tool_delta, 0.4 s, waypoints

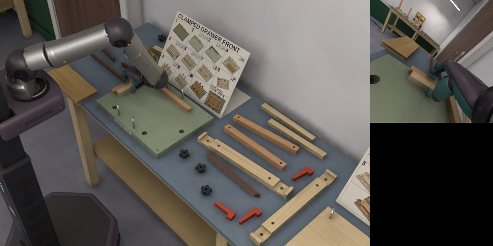R -244 1384 1607, -28 91 31, -61 -42 67, 30, tips 16 24 124, 24 70 126, 6 69 125, -10 41 60, -22 40 55. Base. Camera 1440, 0 71 70, 100 0 0

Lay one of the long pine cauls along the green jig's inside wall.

R500502493501500500502t500500500i500499500m500502500r500499504l500500504 B500500500
